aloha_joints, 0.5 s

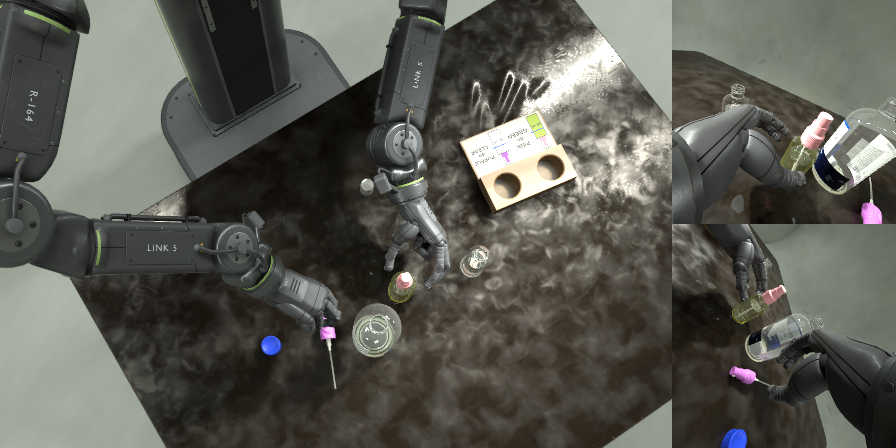R joints 78 48 -125 105 -7 -32 77, 510 -178 102, 32 -12 -94, 70 70 15, 31, tips 13 18 104, 20 61 105, 5 61 105, -9 34 55, -18 33 50. L joints 13 13 -50 80 -45 -32 145, 533 -11 62, 50 -72 -49, -82 -58 2, 52, tips 12 -5 104, 19 -70 106, 5 -70 105, -8 -35 49, -18 -33 45. Torso joints 806. Base. Camera 662 -230 1287, -20 13 -97, 54 84 0
[0.222, 0.223, -0.869, 1.392, -0.779, -0.555, 2.524, 0.64, 0.012, -0.005, 0.104, 0.019, -0.070, 0.106, 0.005, -0.070, 0.105, -0.008, -0.035, 0.049, -0.018, -0.033, 0.045, 1.361, 0.843, -2.190, 1.827, -0.127, -0.553, 1.345, 0.39, 0.013, 0.018, 0.104, 0.020, 0.061, 0.105, 0.005, 0.061, 0.105, -0.009, 0.034, 0.055, -0.018, 0.033, 0.050, 0.806, 0.000, 0.000, 0.000]

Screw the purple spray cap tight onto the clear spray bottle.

[0.037, 0.535, -0.777, 1.706, -0.767, -0.500, 2.605, 0.77, 0.012, -0.001, 0.104, 0.019, -0.076, 0.105, 0.006, -0.076, 0.105, -0.008, -0.034, 0.056, -0.018, -0.033, 0.047, 1.255, 0.763, -2.175, 1.679, -0.409, -0.465, 1.263, 0.39, 0.013, 0.017, 0.104, 0.020, 0.061, 0.105, 0.005, 0.062, 0.105, -0.009, 0.034, 0.055, -0.018, 0.033, 0.049, 0.806, 0.000, 0.000, 0.000]
